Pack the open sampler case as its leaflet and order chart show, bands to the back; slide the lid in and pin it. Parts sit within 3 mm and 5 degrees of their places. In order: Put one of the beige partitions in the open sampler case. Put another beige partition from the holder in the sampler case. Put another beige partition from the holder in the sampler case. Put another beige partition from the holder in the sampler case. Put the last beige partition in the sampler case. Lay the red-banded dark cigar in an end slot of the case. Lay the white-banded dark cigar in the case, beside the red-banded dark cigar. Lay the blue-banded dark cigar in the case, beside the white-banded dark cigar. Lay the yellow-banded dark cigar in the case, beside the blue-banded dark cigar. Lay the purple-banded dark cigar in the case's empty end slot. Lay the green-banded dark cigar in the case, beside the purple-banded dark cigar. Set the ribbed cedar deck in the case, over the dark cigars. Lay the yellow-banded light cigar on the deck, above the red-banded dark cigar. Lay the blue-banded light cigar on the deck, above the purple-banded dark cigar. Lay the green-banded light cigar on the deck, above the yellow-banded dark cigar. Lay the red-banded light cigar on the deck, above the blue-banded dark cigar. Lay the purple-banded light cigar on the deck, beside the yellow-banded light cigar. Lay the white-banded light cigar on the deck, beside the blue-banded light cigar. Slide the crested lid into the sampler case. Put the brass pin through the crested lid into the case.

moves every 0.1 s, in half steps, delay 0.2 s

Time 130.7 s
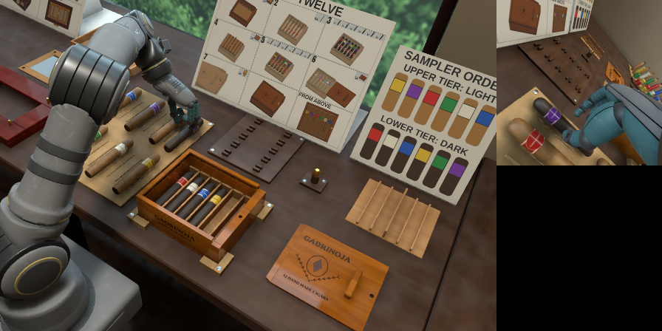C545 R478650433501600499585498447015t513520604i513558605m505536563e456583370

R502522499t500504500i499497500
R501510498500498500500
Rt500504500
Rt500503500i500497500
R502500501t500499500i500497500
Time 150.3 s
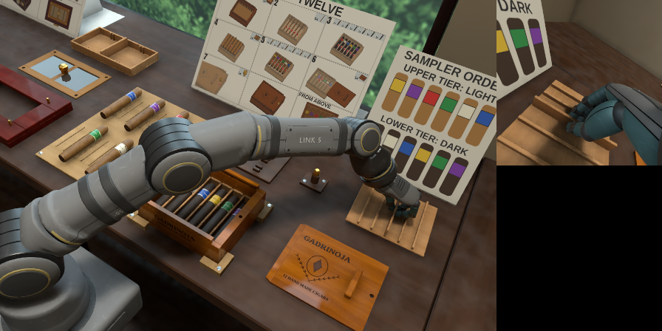C545 R587655387515596523585499447000t513533604i520545605m506546605e484602358

R385450495489500501500
R374458494489500501500
R370462495489500501500
R370466495489500501500
R368468494489500501500
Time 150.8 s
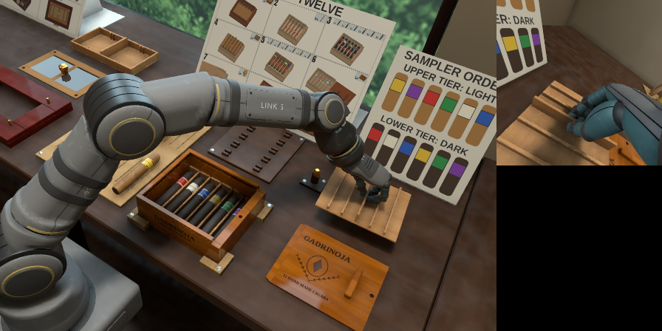C545 R567645386516597518585496447000t513533604i521544606m505546605e469585357

R368468494489500503500
R368470494489500503500
R368472494489500503500
R368474494489500503500
R368474494489500501500
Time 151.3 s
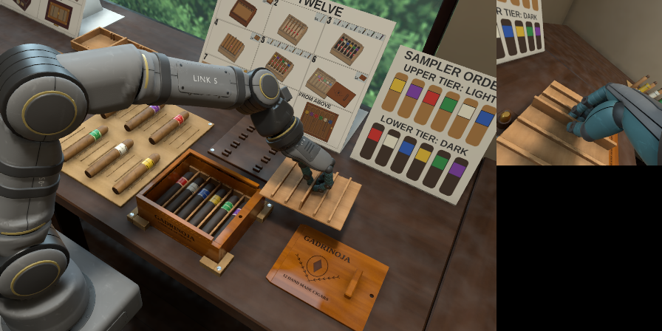C545 R540638384515598511585492448000t513533604i521544606m505546605e449572350

R368476494489500501500
R368478494487500500500
R368480496487500502500
R370484495487500502500e440504449
R385492495489500503500
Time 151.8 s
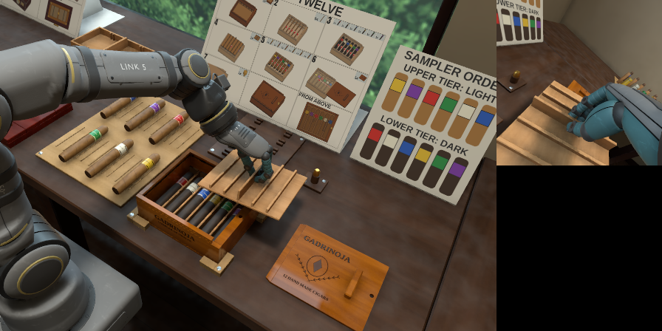C545 R513633383516599504585488449000t513533604i521544606m505546605e432569338

R403502496491500502500
R438504498
hold
hold
R498500501
